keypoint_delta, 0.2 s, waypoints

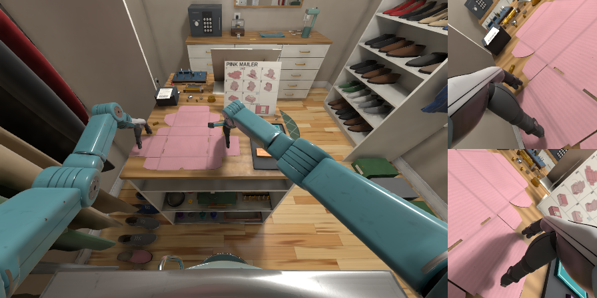R 17 521 508, 0 99 -12, -3 12 99, 96, tips 15 -10 124, 21 103 125, 4 104 125. L -384 523 506, -1 99 -13, -3 -13 -99, 96, tips 15 10 123, 21 -104 125, 4 -104 125. Base. Head 0 50. Camera 553, 0 77 64, 100 0 0

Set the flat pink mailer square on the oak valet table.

R500510499500500500500500500t500500500i500502500m500500500 L500510499500500500500500500t500500500i500500500m500500500 B500500500 E500500
